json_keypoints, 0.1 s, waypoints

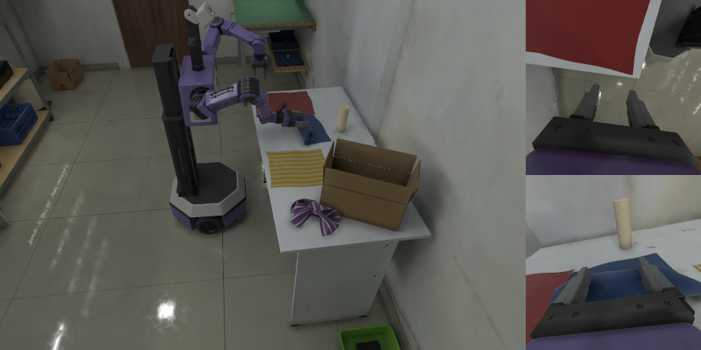R 583 -163 65, 98 7 -20, 7 -100 0, 85. L 384 266 102, 0 0 -100, -100 0 0, 50. Base. Camera 240 -1696 1102, 6 73 -68, 100 -9 -1
{"right": {"points": [465.7, -171.0, 88.8, 579.4, -110.4, 65.0, 586.7, -215.5, 64.8]}, "left": {"points": [383.7, 266.0, 221.7, 348.8, 266.1, 101.6, 419.1, 265.9, 101.7]}, "base": [0.0, 0.0, 0.000]}

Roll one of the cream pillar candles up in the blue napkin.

{"right": {"points": [481.0, -170.1, 86.5, 594.4, -109.3, 61.5, 601.8, -214.4, 61.3]}, "left": {"points": [385.5, 265.1, 221.9, 350.5, 265.2, 101.9, 420.7, 265.0, 101.9]}}
